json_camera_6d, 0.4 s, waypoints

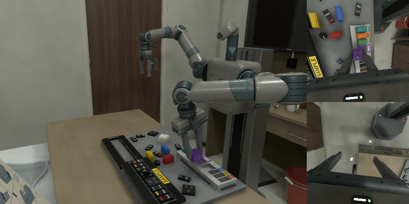R -58 -206 1721, 0 96 28, 40 26 -88, 128. L 162 198 942, 21 89 39, 85 -37 37, 44. Base. Camera 545, 1 -96 -28
{"right": {"position": [-0.058, -0.206, 1.721], "rotation": [0.916, -0.111, 0.386, 0.402, 0.259, -0.879], "gripper": 0.128}, "left": {"position": [0.162, 0.198, 0.942], "rotation": [-0.477, -0.258, 0.840, 0.853, -0.367, 0.372], "gripper": 0.044}, "base": [0.000, 0.000, 0.000]}

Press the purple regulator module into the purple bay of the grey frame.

{"right": {"position": [-0.058, -0.206, 1.721], "rotation": [0.916, -0.109, 0.386, 0.402, 0.260, -0.878], "gripper": 0.128}, "left": {"position": [0.192, 0.200, 0.965], "rotation": [-0.444, -0.265, 0.856, 0.896, -0.123, 0.427], "gripper": 0.031}, "base": [0.000, 0.000, 0.000]}
